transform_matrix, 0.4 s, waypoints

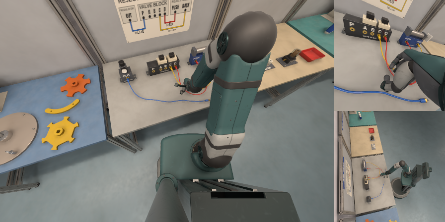R 500 69 949, 4 28 -96, 96 -28 -4, 14, tips 18 26 107, 17 67 108, 6 43 74. Base. Head 0 64. Camera 2 173 1628, 44 0 -90, 0 -100 0
matrix: 0.281 0.959 0.037 0.500 0.918 -0.280 0.280 0.069 0.279 -0.044 -0.959 0.949; gripper: 0.014; thumb: 0.018 0.026 0.107; index: 0.017 0.067 0.108; middle: 0.006 0.043 0.074
base: 0.000 0.000 0.000
head: 0.003 1.117

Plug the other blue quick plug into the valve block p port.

matrix: 0.026 0.999 0.040 0.473 0.989 -0.020 -0.148 -0.081 -0.147 0.044 -0.988 0.944; thumb: 0.017 0.026 0.107
